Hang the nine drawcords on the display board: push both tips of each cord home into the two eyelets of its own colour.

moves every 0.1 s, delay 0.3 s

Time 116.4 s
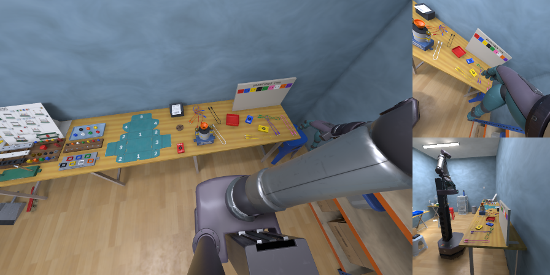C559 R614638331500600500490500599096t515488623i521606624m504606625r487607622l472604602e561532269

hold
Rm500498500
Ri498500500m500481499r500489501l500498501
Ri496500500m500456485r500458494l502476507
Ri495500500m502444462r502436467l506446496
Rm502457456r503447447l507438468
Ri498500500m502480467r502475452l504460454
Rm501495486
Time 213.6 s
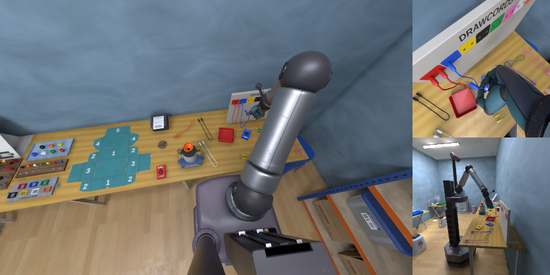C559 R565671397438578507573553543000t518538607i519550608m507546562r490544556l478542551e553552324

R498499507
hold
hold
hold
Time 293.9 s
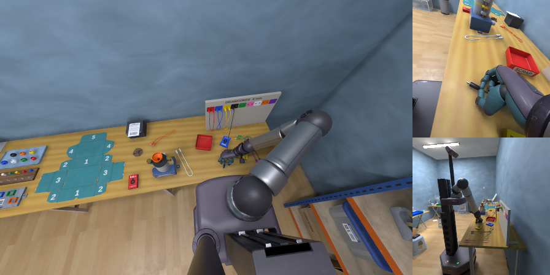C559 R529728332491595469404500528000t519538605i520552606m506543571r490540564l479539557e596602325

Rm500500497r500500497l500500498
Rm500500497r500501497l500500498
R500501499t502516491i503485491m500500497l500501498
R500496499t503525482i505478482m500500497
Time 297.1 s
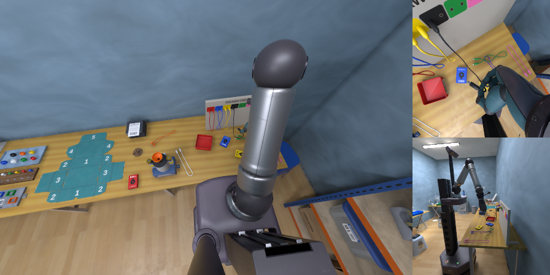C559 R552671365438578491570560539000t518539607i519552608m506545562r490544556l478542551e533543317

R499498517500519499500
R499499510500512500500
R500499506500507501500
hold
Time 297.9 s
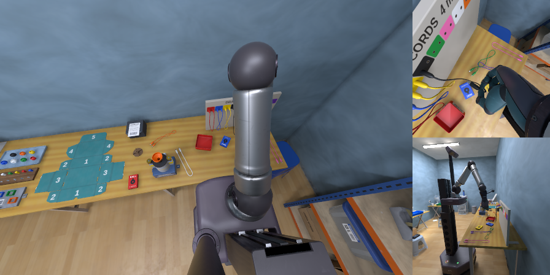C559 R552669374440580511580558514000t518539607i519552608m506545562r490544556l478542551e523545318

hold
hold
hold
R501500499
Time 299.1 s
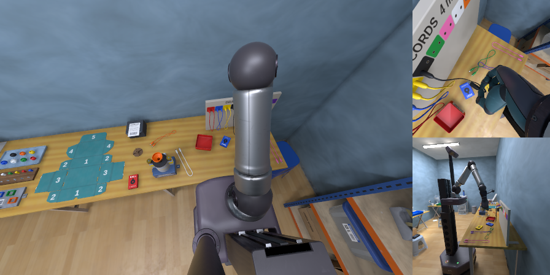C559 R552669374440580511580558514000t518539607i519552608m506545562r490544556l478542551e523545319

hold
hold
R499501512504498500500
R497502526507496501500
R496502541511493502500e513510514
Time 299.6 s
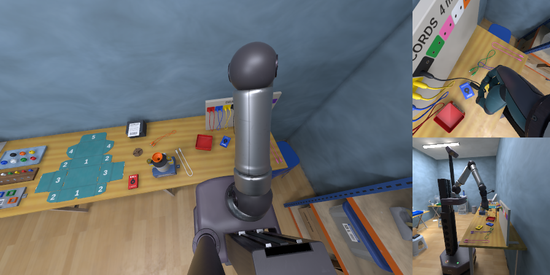C559 R552669374440580511580558514000t518539607i519552608m506545562r490544556l478542551e523545319

R495502549512492502500e516513517
R495502548510493502500t502517488i503484488r500499500e511514518
R494501542
R496500531t503520486i504481486m500500501
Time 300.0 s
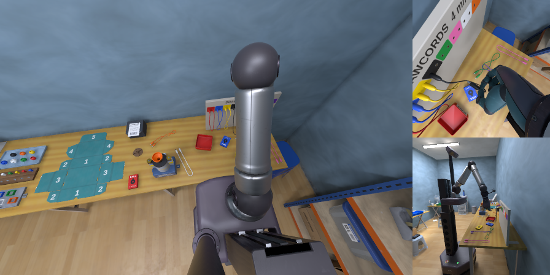C559 R551670382439578514579558522000t518539607i519552608m506545562r490544556l478542551e526547322

R496499522t502516489i503485489
R498499514t502516490i503485490
R499499510
R499499507
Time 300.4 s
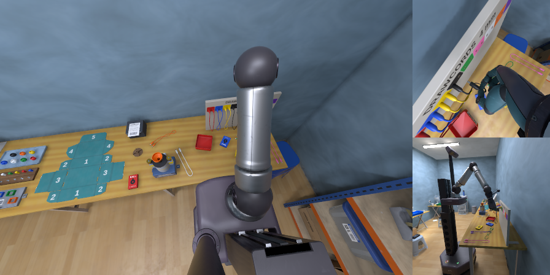C559 R549670395437576516577557529000t518540607i519551608m506545562r490543556l478542551e527552327

R499499507
R499499507500501500500
R499499508499502500500
R499499510499503499500t503517488i504484488
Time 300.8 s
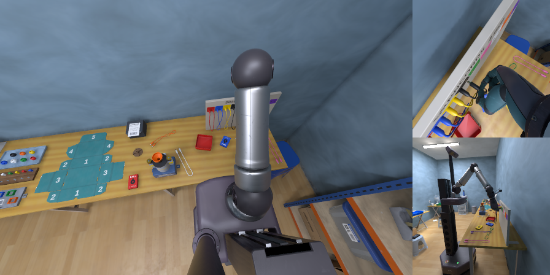C559 R549670399437576516577557530000t518539607i519552608m506545563r490543556l478542551e526553328

R498499512498504499500t503520486i504482486
R497498513498504499500t503523483i505479483
R496497514498504500500t504525480i506477480
Rt505527477i507475477
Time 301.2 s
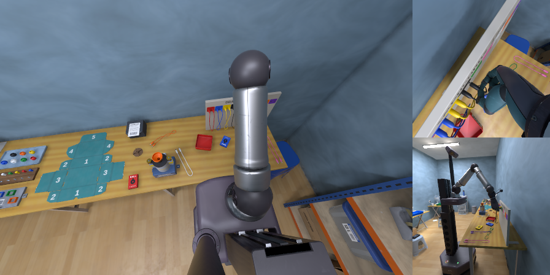C559 R549670401438576516577557527000t518539607i519551608m506545563r490543556l478542551e524555330

R496498510499501500500t506529475i507474475
R498499506501499500500
R500499503502497500500
hold
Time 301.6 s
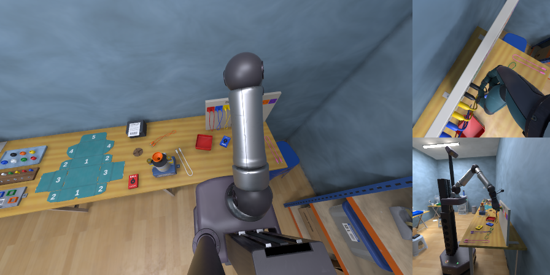C559 R548670403438577517578558523000t517540606i519551608m506545563r490543556l478542551e522556332

R500500502
hold
hold
hold
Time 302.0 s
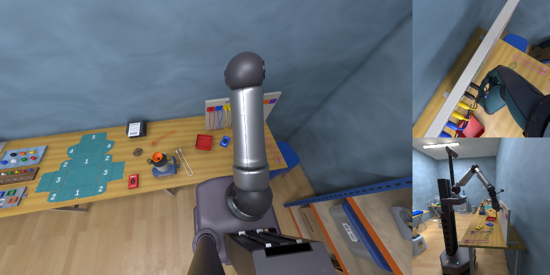C559 R548670403438577517578557525000t518540606i519551608m506545563r490543556l478542551e523555330

hold
Rt505527477i506475477
R500500502t503517488i504486488m500500502r500499503l500499501
R500500501t501499497i500503497m500499507r500499504l501498504
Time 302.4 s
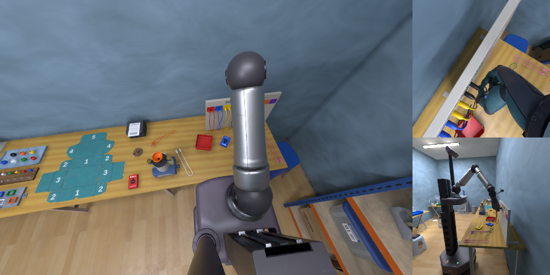C559 R548670402438577517578557526000t518540606i519551608m506545563r490543556l478542551e523555330

R501499500t500490502i498513500r500498508l501497508
R504496498t500487503i498514501r500499505
R507492495t500487504i498513502m500500502
R511488490t500495500i500504501m500500502r500500502l500500502
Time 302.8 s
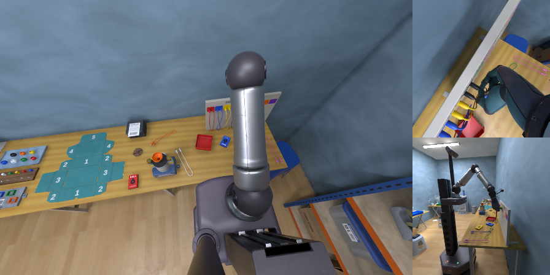C559 R548670402438577517578557526000t518539605i519553606m506544567r490542559l478541553e523555330

R513485485t500500498i500499500m500500505
R515486473500503500500t500503498r500500502
R516487461499506500500t500502499m500500503
R516489451499508500500r500499501
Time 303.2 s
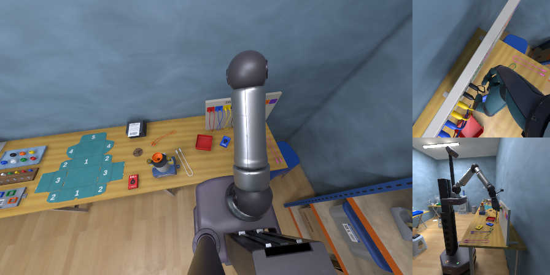C559 R550668401438577517578557526013t518527608i518567608m506544571r490541564l479539559e524553327

R515490449498509500500
R513493455498508500500
R510494465498506500500
R506496477499504500500
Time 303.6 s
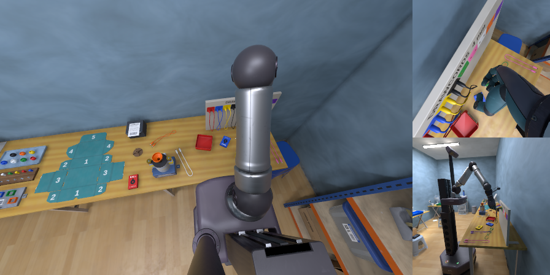C559 R555664389439577520579557521010t518529606i517565608m506544574r490540565l478539559e526546320

R504497486
hold
hold
hold
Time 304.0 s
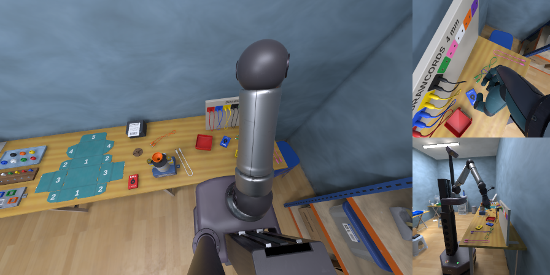C559 R558662379441577523581558514010t518529606i517565608m506544574r490540566l478539559e526542315

hold
hold
R503509499501494497500
R506518500502487493500
R509530500503478489500
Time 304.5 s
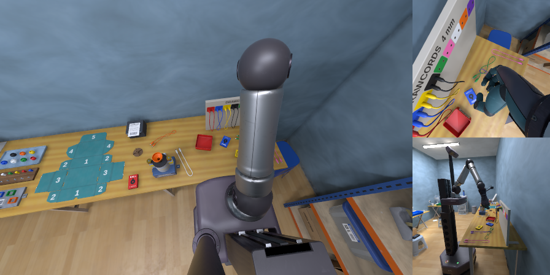C559 R558662378441577523581558514010t518529606i517565608m506544574r490540566l478539559e526542315

R512537501505472486500
R513541501506469485500
R513542500508468486500e571516509
R511539500508470487500
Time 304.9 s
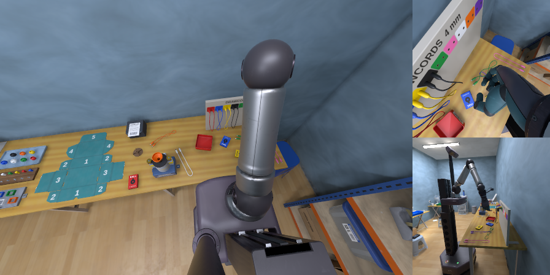C559 R561670378445582514581549531010t518529606i517565608m506544574r490540566l478539559e532544319

R509535499508473489500
R508530499508476490500e602530480
R508530500510475491500e604542475
R508534502512472491500e601556472
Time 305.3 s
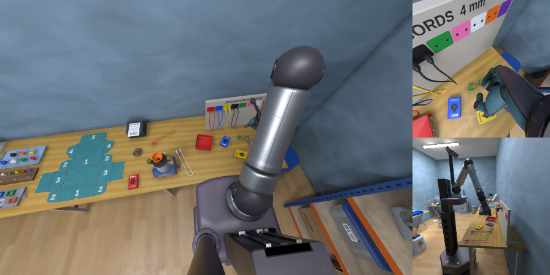C559 R565685378455589503570533563010t518529606i517565608m506544574r490540566l479539559e556550320

R507539504515468492500
R507541504517467492500
R506542503517468494500
R504543502516470495500
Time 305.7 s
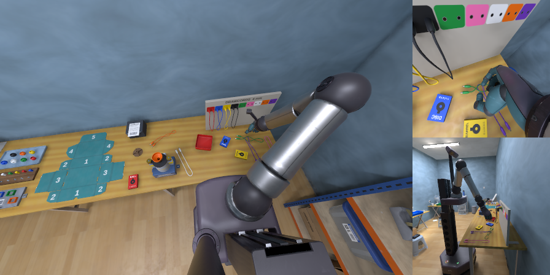C559 R567695378463593501553521582010t518529606i518565608m506544574r490540566l479539559e587565313

R502540501512477497500
R500534499
R500523498
R499512498
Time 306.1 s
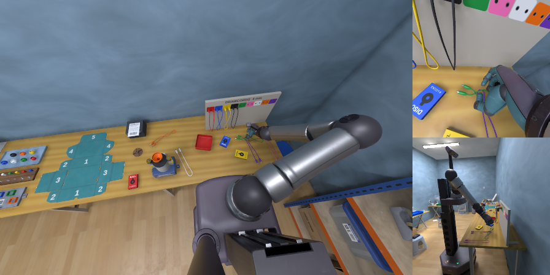C559 R569708379468595505524503597010t518529606i517565608m506544574r490540566l479539559e608590302

R499505499501499500500
hold
hold
hold
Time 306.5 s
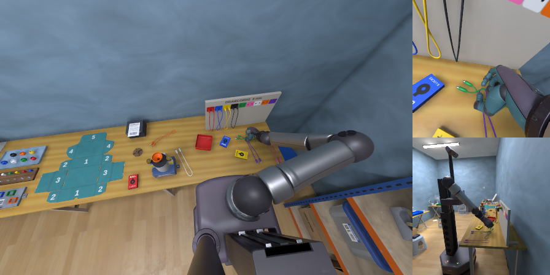C559 R569714379468595506519500598010t518529606i518565608m506544574r490540566l479539559e612598299

R486507501503501499500
R474516503506502498500
R466525504508502498500
R469529505509502498500
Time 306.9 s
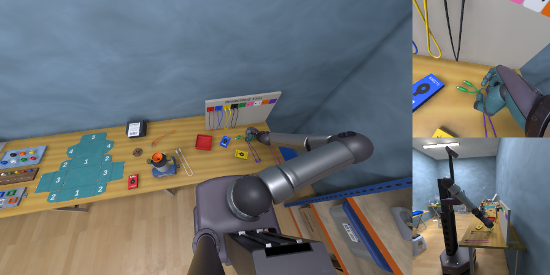C559 R569714380468595507519500598010t518529606i517565608m506544574r490540566l479539559e612600299

R479526503
R488521501
R494513495
R495507490500500500500
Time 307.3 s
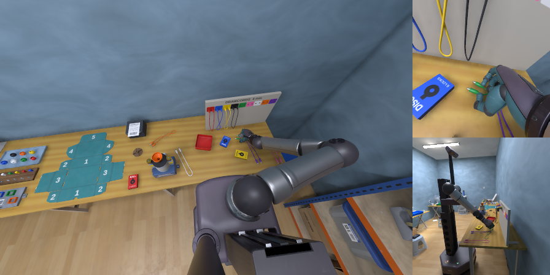C559 R559723381470594515521491597010t518529606i518565608m506544574r490540566l479539559e613615300

R496505485495500501500
R496506483490500502500
R497506485489500502500
R498507488
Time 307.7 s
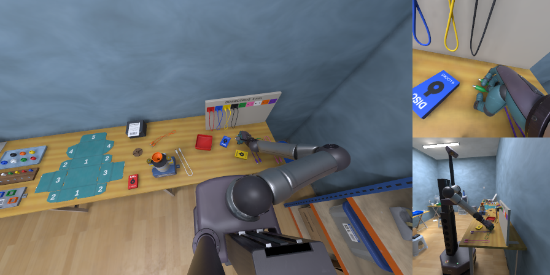C559 R558726380470594516521490597010t518529606i518564607m506544574r490540566l479539559e614619299

R503507492
R508504495
R512502496
R513503495
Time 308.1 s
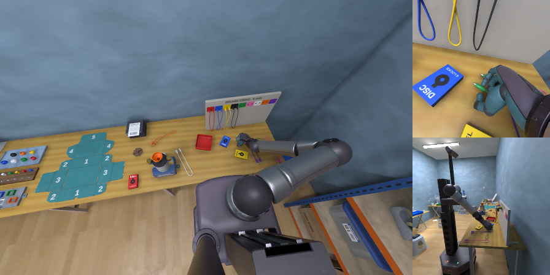C559 R557727376469595508521499598009t518530605i518564607m506544574r490540566l479539559e612614303

R510503496t498499501
Rt498498501i499502501
Rt498503501i500496501
hold
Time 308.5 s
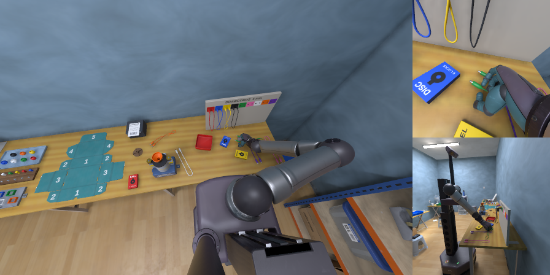C559 R560727375468595507521500598008t519530606i518564607m506544574r490540566l479539559e613613301

Rt499503501
Rt499503501i501496501
Ri501496500
Rt499499500i501496500
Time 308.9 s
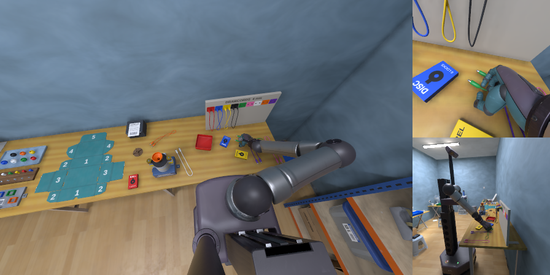C559 R561727375469595507521500598004t519533606i518560607m506544574r490540566l479539559e613613301

Rt499497500i500495500
hold
Ri500496501
Ri500497501
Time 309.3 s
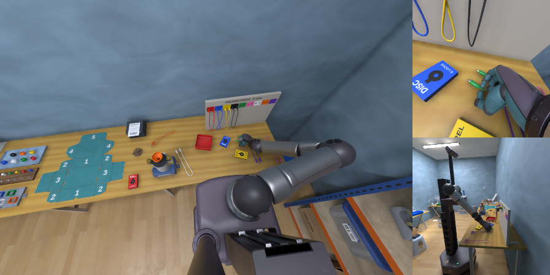C559 R561727375469595507521500598001t519533605i519556607m506544574r490540566l479539559e613613301

Ri500497501
Ri500497500
Ri500497500
Ri501497500
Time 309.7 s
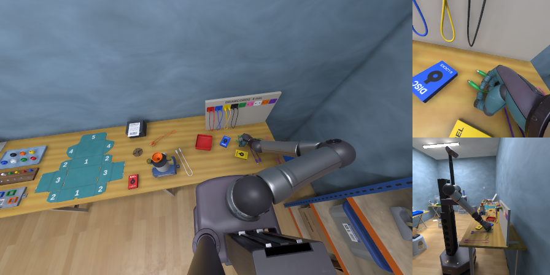C559 R561727375469595507521500598000t519532605i519552607m506544574r490540566l479539559e613613301

Rt499502500m500500499
Rt499508497i501494496m500500497r500501498l500500498
Rt500514494i502489492r500500497l501500497
Rt500515493i502487491m500500497
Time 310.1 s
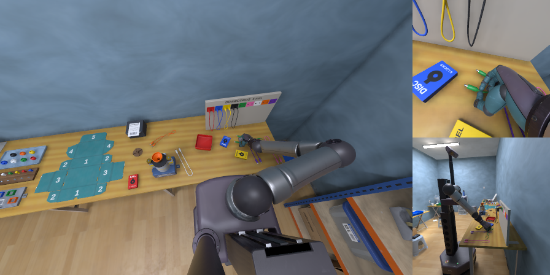C559 R561727375469595507521500598000t519533605i520549607m506544574r490540566l479539559e613613301

Rt501515493m500500497r500500497l501501497
Rm500500497r500500497
R500502499t501515493i503486490m500500497l500500498
Rm500500497r500500497l500500498
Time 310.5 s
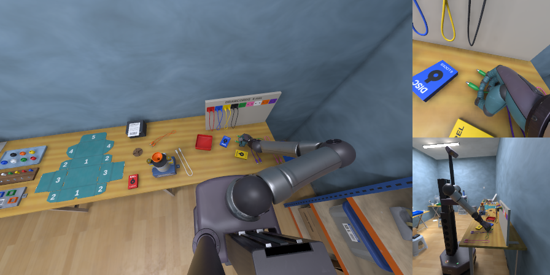C559 R561727375469595507521500598000t519536605i520548606m506544570r490540563l479539556e613613301

Rm500500497l500500498
Rm500500497r500501497l500501498
Rm500500497l500501498
Rm500500497
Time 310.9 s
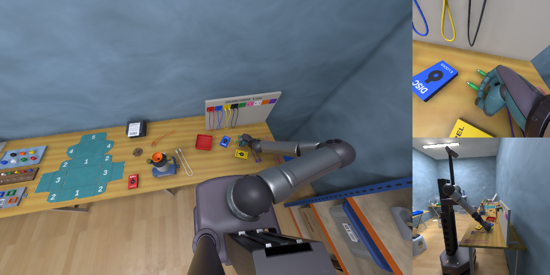C559 R561727375469595507521500598000t519536605i520548607m507544567r491540559l479540554e613613301

Rm500501498r499501499l500501499
Rl500501499
Rr499501499
Rr500501499
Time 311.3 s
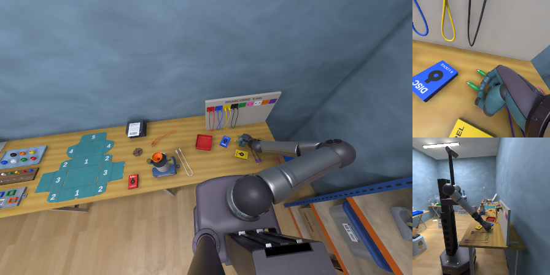C559 R561727375469595507521500598000t519536605i520548607m507545563r490541557l478541552e613613301

hold
R500502499t501517491i503484488r500501500
R500497499t503526483i506478480
R500490499t504529479i507475475e501493497
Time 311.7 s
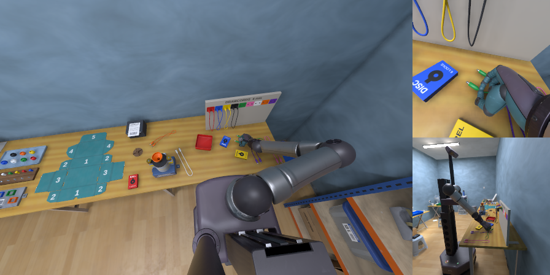C559 R561727375469595507521500598000t519536605i520548607m507545563r490542556l478542551e613613301

R500478499
R500465499500501501500t503526481i506477477m500500499r500501499
R501451499499504502500t503522485i505479482m500501498r500501498l500501499
R502439499497507503500t502519488i504482485l500501498
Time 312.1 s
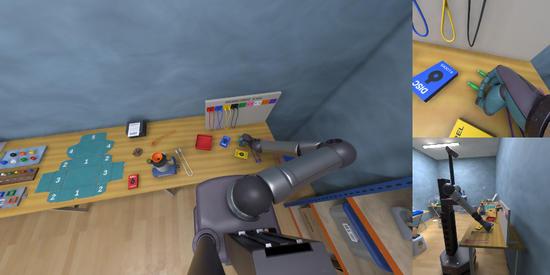C559 R561725374469595507521500598000t518538605i520549607m507545563r490543556l478542551e613612300

R503431500497508505500t501515491i503485488
R503427499497509507500i503485488l500499500
R505426499497510507500m500499501
R506426499497511507500r500500501
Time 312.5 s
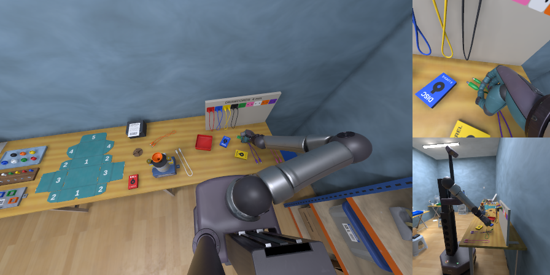C559 R562709374466594507527503596000t518537606i520549608m507546561r490543555l478543549e610593300

R507426500496509504500t502519489i504483486l501500501
R508426500496507501500t503521486i505481483
R509426500495503497500t503524483i505479480
R510426500495499494500t503526480i506477477
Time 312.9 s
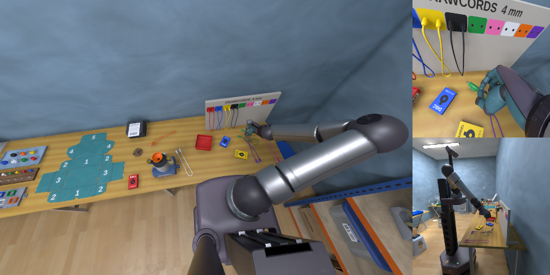C559 R563685375460592508537508593000t518537606i520549608m507545562r490543555l478542550e601568295

R511425501495494491500t504528477i507475474
R511424501496491489500t504529476i507474473e409448484
R511423501496490488500t504527479i506476476e419461480
R511423500496489487500t504524482i506478479
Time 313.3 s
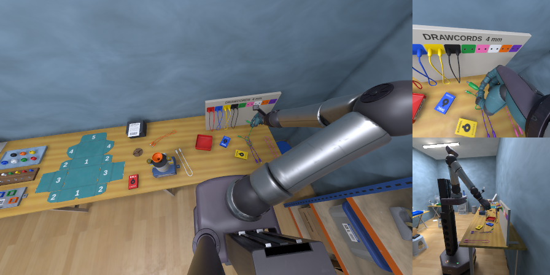C559 R567663375465594503538511592000t518538606i520549607m507545562r490543556l478542550e576543292

R510424499496491488500t503522485i505479482
R508425496495494490500t502519487i504482484
R500427491494499494500t502516490i504484487
R491430485493503497500
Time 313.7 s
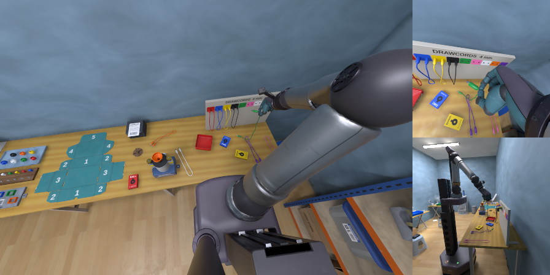C559 R571638375478597496529510595000t518538606i520549608m507545562r490543556l478542550e553531285

R477439477490506501500t502520487i504482484
R466450470487507505500t503523484i505479481
R455465464484507509500t503525481i506478478
R449478461481506512500t504527478i507476475
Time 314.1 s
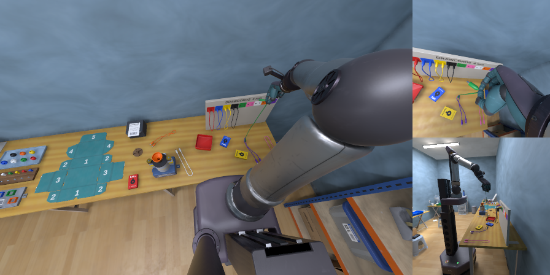C559 R569616371483598489530516594000t518537606i519549608m507545562r490543556l478542550e540528275

R444489460478506515500t505529475i507474472
R443496459477506516500t505529476
R442499459476506516500i507474473
R441501459477507516500
